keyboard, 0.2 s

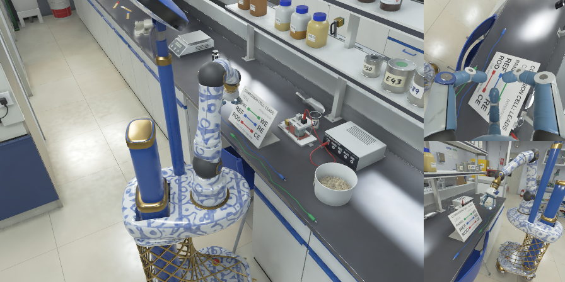R 34 963 1514, -7 82 57, 82 -28 50, 29, tips 0 -22 133, 20 12 132, -19 11 133. Base. Camera 2022, -3 62 78, 100 5 0

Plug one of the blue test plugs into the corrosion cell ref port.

B -13 31 -0.1
